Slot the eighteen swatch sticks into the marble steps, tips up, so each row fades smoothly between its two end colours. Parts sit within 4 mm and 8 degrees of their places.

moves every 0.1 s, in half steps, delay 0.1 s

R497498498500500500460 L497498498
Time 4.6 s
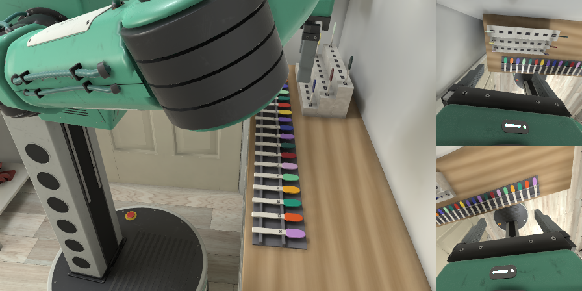C538 R539569393500600500477500403110e496526311 L577565518500600499478499402110e503528572

R489502495500500500460 L493498485
R479508488500500500460 L487500466
R462514478500500500460 L478504441
R447520471500500500461 L469510418
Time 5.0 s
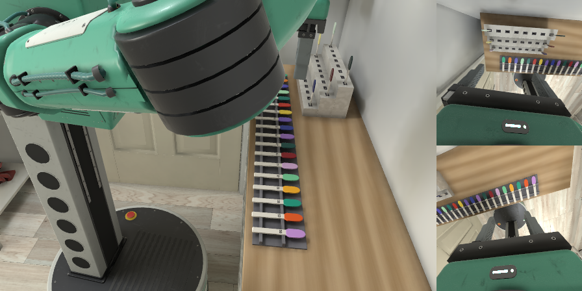C538 R536570392500600500477500403056e495527310 L576565514500600499478499402110e504528572

R439524465 L462514403e525474471
R435528464 L457516397e526470467
R435528464 L454520398e528472463
R440524468500500500500 L449526401e531478463
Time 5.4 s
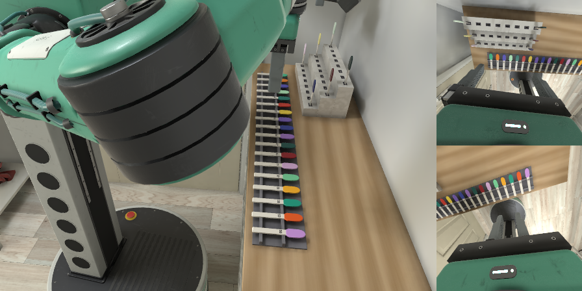C538 R525575386500600500477500403027e488529301 L569568497500600500478500402110e508523567

R452518474 L447530405e530476460
R462516481 L443534407e531478458
R471512485 L438538411e532480457
R480506491 L434542416e532482454
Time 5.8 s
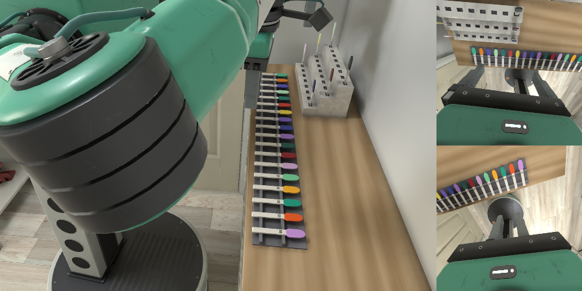C538 R514580380500600500477500403027e481532294 L557576474500600500478500402110e514518559

R489502495 L432548423e532484454
L428550428e533486452
L426554434498500499500e534486448
L425558440
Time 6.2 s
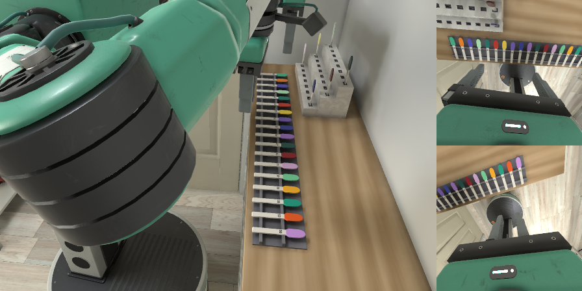C538 R513581379500600500477500403027e479533293 L544585460500600500478500402110e520514549

L423564446
L424570452
L428576460e540502432
L433582470e539510430
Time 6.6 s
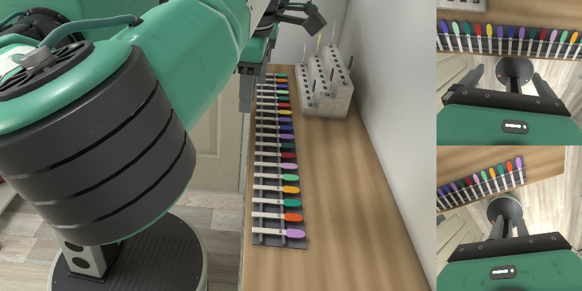C538 R513581379500600500477500403027e480533293 L529599448501600500478500402110e528512536

L437590478e542520429
L443596487
L450600499
L457602509
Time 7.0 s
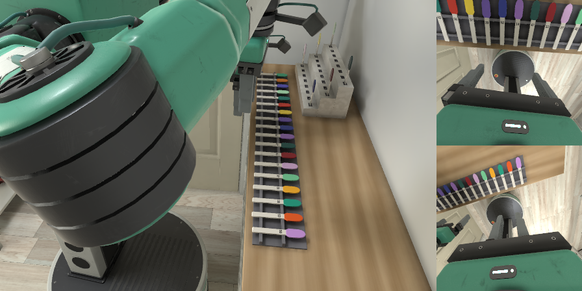C538 R513581379500600500477500403027e480533293 L514620443500600499478499402110e537516521

L463604518500502500500e545590470
L470604526e541634504
L476606532e530664541
L479606537e511672561
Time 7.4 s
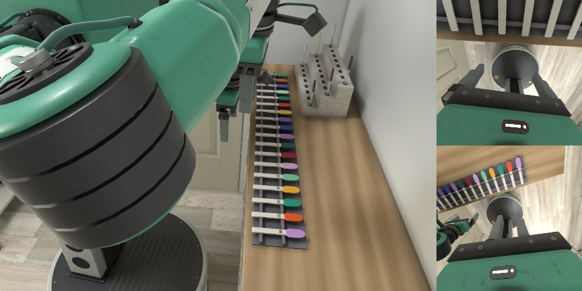C538 R513581379500600500477500403027e480533293 L508640446500600500478500403110e546535515

Re502500501 L478604538e493654559
R496498502 L477604537e480640557
L475604536e466634559
L475606536e455628559
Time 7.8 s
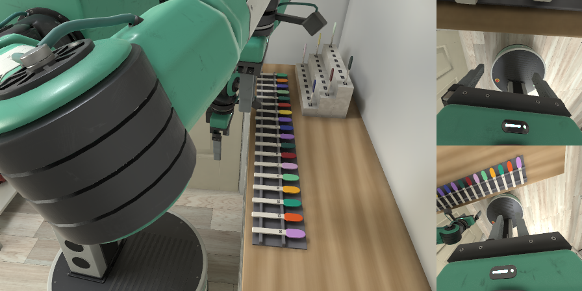C538 R513581379500600500477500403027e479533293 L504665454500600499478499402110e546568527

L476604535e454606549
L474604533e452594542
L474602533e452580535
L473604535
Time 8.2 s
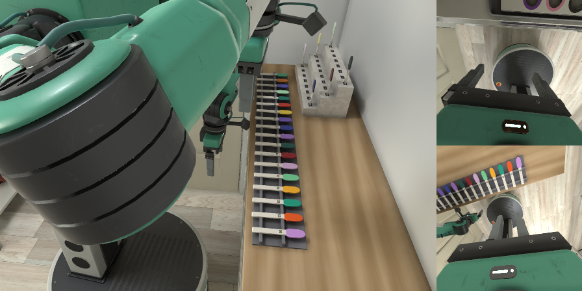C538 R513581379500600500477500403027e479533293 L499687462500600500478500402110e536592537

L473602532500502500500e454566521
L473604532e451566522
L473604532e458558512
L473602532498500499500e466550500
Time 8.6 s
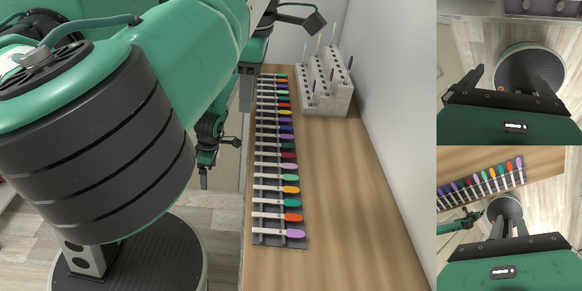C538 R513581379500600500477500403027e479533293 L494710469500600500478500402110e526607542

L473602532e470546494
L473602532e468548490
L472602529e453556497
L471602531e446558501
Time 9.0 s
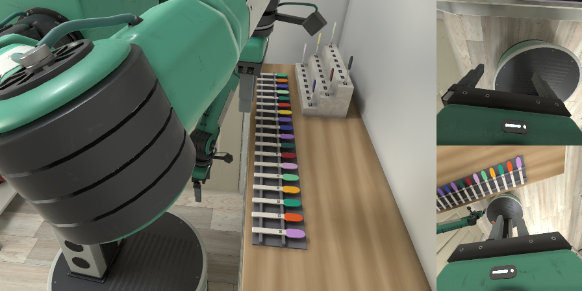C538 R513581379500600500477500403027e479533293 L488732475500600499478499402110e519617541

L470602533e450554492
L472602529e458550480
L473596528e464548475
L476586527e465544476
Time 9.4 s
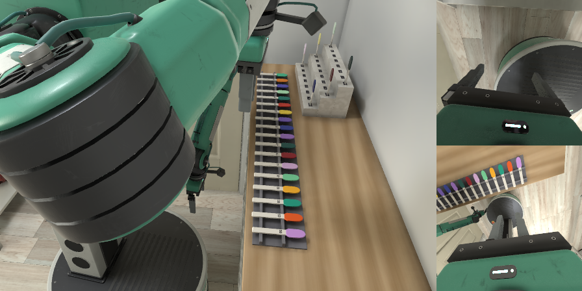C538 R513581379500600500477500403027e480533293 L482754482500600499478499402110e508629539

L480570522e469536478
L484556516e473528479
L489540512
L493524507
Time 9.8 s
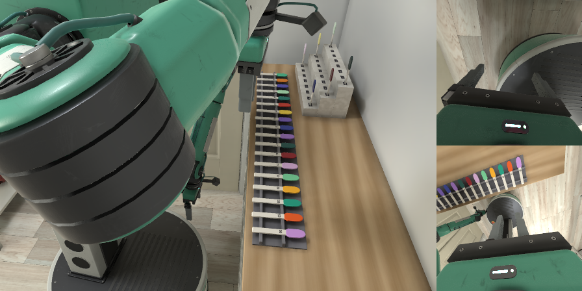C538 R513581379500600500477500403027e480533293 L479768486500600499478499402110e502637535

L498510503
L499504502
hold
L498498499
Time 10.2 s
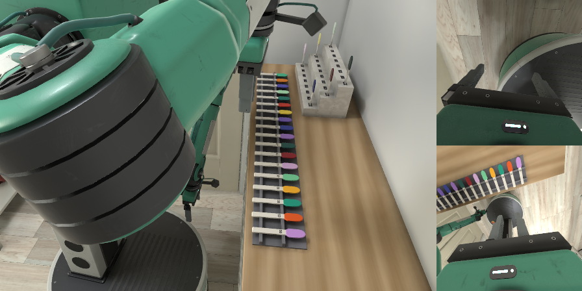C538 R513581379500600500477500403027e480533293 L478771487500600499478500402110e500639533

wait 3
R497498501
hold
hold
R497498501
R495498504502502501500
R490500510505504503500
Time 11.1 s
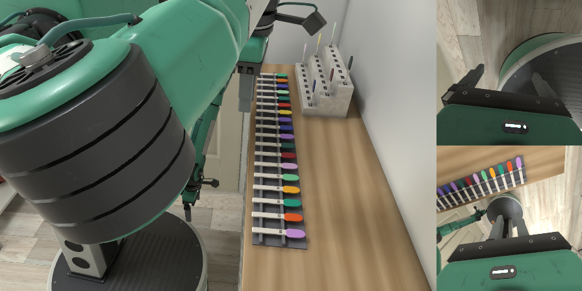C538 R513581379500600500477500403027e480533293 L478771487500600499478499402110e500639533

R483502517510506507500e498502499
R476502527516510511500e495502497
R470502536521516515500e495506494
R465500547526520518500e496510492
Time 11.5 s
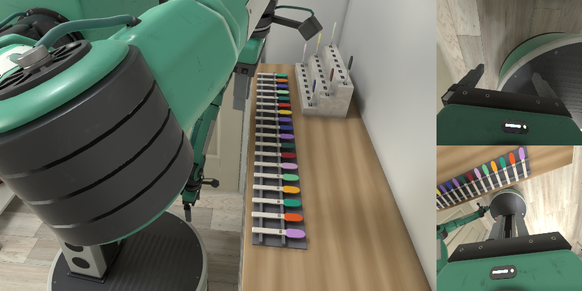C538 R510581383495600507472506404027e479533293 L478771487500600499478499402110e500639534

R460496555530526523500e496510492
R454490563534530531500e494512491
R452480569537536538500e492514490
R451470573540542545500e491516489
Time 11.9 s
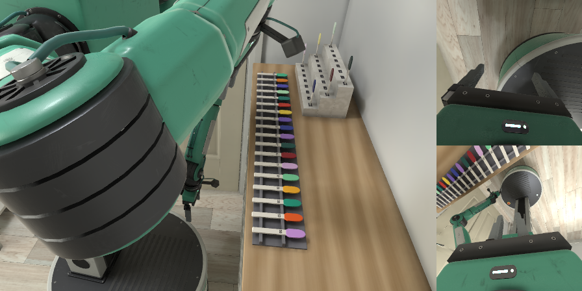C538 R503581392484595526457517412027e478535291 L478771487500600499478500402110e500639533

R456456577541548550500e491516489
R464442577541554560500e489516488
R476428576540558569500e490520486
R493418570540564576500e487522486
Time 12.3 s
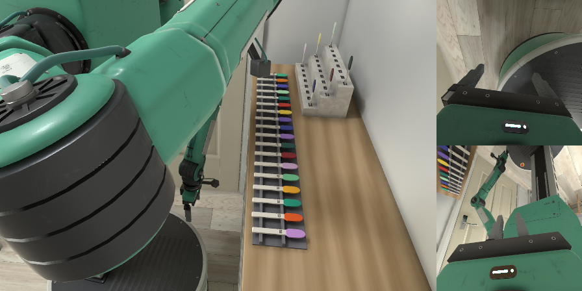C538 R493572409468571563421517441027e476537289 L478771487500600499478500402110e500639534

R515410562540566586500e486520485
R539404549538570597500
R566406534536570606500
R589412516538570614500
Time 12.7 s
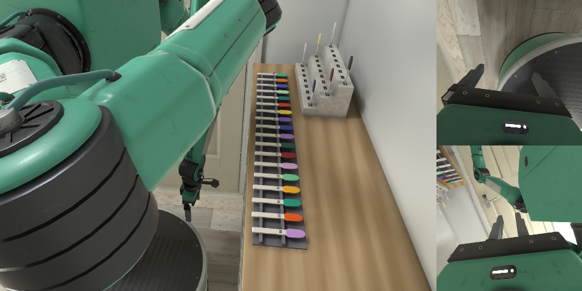C538 R497554422475530592406472484027e474540287 L478771487500600499478499402110e500639534

R610426496539570622500
R626444476542568629500
R636466455544566633500
R635492438546564637500
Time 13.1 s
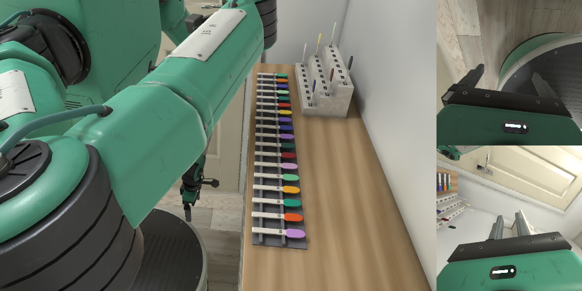C538 R519539422514497599459409503027e471546284 L478771487500600499478500402110e500639534

R627520425549564636500
R611544417553564634500
R590564412554562632500
R564582411555562628500
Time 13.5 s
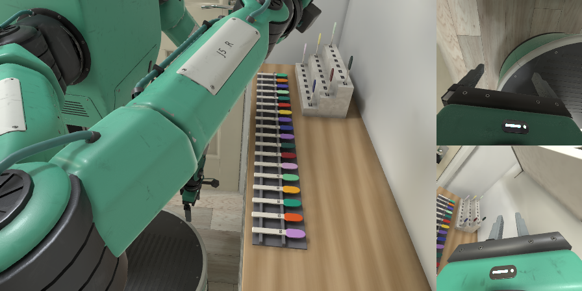C538 R545542407560502580547418467027e469550282 L478771487500600499478500402110e500639534

R538594414553564624500
R509600421549564619500
R480598430543562613500
R456594438537560608500e494512498
